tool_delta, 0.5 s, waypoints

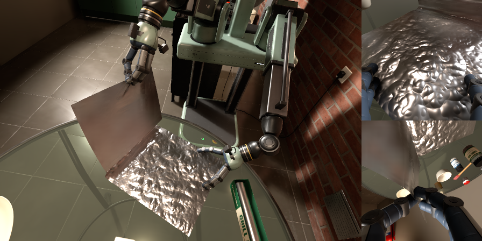R -114 303 397, -30 77 -57, 70 -23 -68, 0, tips 0 -15 144, 12 -4 145, -12 3 145. L 135 608 288, -84 54 -10, -8 6 100, 126, tips 0 75 145, 12 -74 147, -12 -74 146. Camera 625, 6 76 64, 100 -8 0

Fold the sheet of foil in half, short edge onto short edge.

R557591562500500500501t500501500i500499499m500501500 L496501502501499502500t500497502m500502502
